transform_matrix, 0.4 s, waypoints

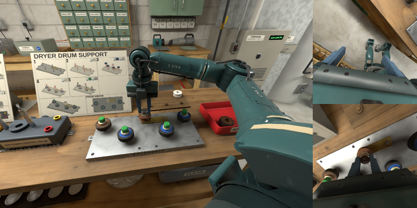R 458 -257 80, 0 0 -100, -64 -77 0, 27. L 309 271 302, 0 1 -100, 0 -100 -1, 110. Base. Head -37 34. Camera 100 -53 387, 66 -49 -56, -60 -80 0
right matrix: 0.771 -0.637 -0.002 0.458 -0.637 -0.771 -0.004 -0.257 0.001 0.005 -1.000 0.080; gripper: 0.027
left matrix: 1.000 0.001 -0.003 0.309 0.001 -1.000 0.007 0.271 -0.003 -0.007 -1.000 0.302; gripper: 0.110
base: 0.000 0.000 0.000
head: -0.640 0.600

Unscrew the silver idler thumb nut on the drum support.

right matrix: 0.996 0.094 -0.005 0.457 0.094 -0.996 -0.002 -0.258 -0.005 0.001 -1.000 0.080; gripper: 0.000
left matrix: 1.000 0.000 -0.003 0.309 0.001 -1.000 0.007 0.271 -0.003 -0.007 -1.000 0.302
head: -0.638 0.600
